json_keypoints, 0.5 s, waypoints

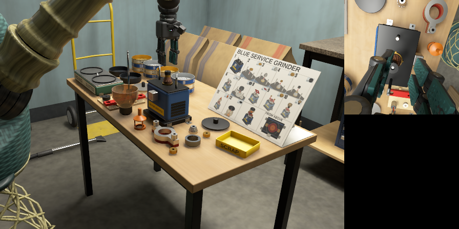R 723 -112 260, 0 -1 -100, -96 27 0, 36. Base. Camera -152 -1059 611, 63 66 -41, 73 -68 2
{"arm": {"points": [723.5, -110.7, 379.6, 750.1, -119.0, 259.6, 696.4, -104.2, 259.6]}, "base": [0.0, 0.0, 0.000]}

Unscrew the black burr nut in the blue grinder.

{"arm": {"points": [738.6, -94.8, 367.1, 753.8, -118.4, 247.2, 722.7, -72.2, 247.1]}}
